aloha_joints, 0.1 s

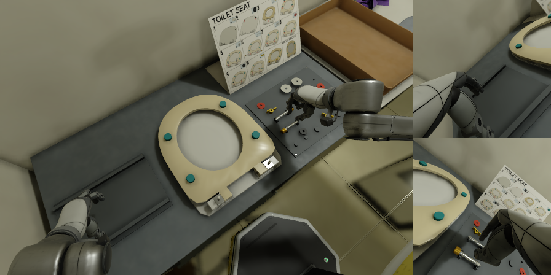R joints 4 42 -42 131 1 -78 57, 471 -230 94, 3 0 -100, 100 1 3, 9, tips 16 33 134, 17 69 136, 7 47 79, -11 44 71. L joints -1 57 -14 113 43 -55 20, 535 455 103, 0 -1 -100, -98 18 0, 83, tips 10 -1 134, 25 -101 135, 7 -101 136, -11 -43 71. Torso joints 844. Base. Camera 295 226 711, 40 -22 -89, -56 -83 -4
[-0.023, 1.001, -0.246, 1.972, 0.746, -0.952, 0.342, 0.80, 0.010, -0.001, 0.134, 0.025, -0.101, 0.135, 0.007, -0.101, 0.136, -0.011, -0.043, 0.071, 0.064, 0.733, -0.739, 2.279, 0.009, -1.368, 0.995, 0.09, 0.016, 0.033, 0.134, 0.017, 0.069, 0.136, 0.007, 0.047, 0.079, -0.011, 0.044, 0.071, 0.844, 0.000, 0.000, 0.000]

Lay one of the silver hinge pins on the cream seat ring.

[-0.023, 1.001, -0.246, 1.973, 0.746, -0.953, 0.343, 0.81, 0.010, -0.001, 0.134, 0.025, -0.101, 0.135, 0.007, -0.101, 0.136, -0.011, -0.044, 0.071, 0.038, 0.721, -0.750, 2.236, -0.024, -1.317, 0.996, 0.09, 0.015, 0.032, 0.134, 0.017, 0.069, 0.135, 0.007, 0.047, 0.080, -0.011, 0.043, 0.071, 0.844, 0.000, 0.000, 0.000]
